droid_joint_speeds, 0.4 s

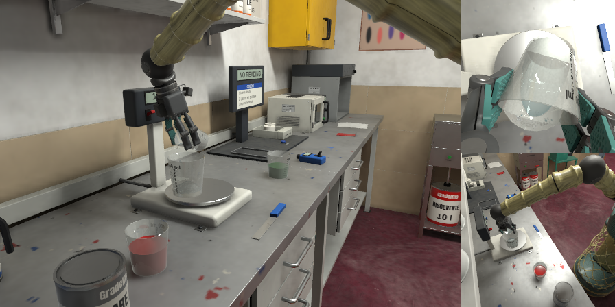R joints 125 -5 -32 72 13 -65 -76, 853 -465 223, -19 -24 -95, -79 61 0, 72. Torso joints 723. Camera 431 423 440, 29 -92 -26, -95 -30 -1

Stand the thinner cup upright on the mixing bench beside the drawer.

[0.11, 0.11, 0.08, 0.09, 0.11, 0.10, -0.11, 0.39, 0.000]
